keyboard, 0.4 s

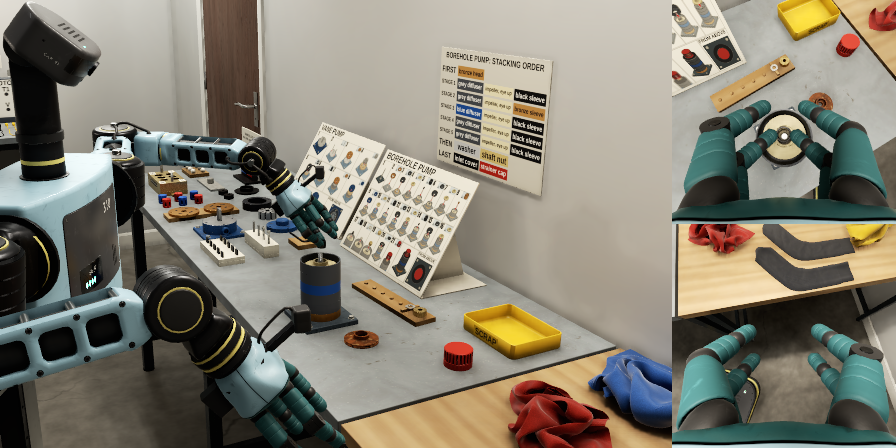R -24 467 724, 62 77 18, 27 0 -96, 56, tips 19 -36 131, 19 36 131, -19 36 131, -19 -36 131. L -20 511 1538, 64 77 -3, -4 0 -100, 27, tips 19 22 131, 19 -21 131, -19 -15 131, -19 15 131. Base. Camera 708, 0 30 95, 100 0 0

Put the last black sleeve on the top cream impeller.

L> a1 f10
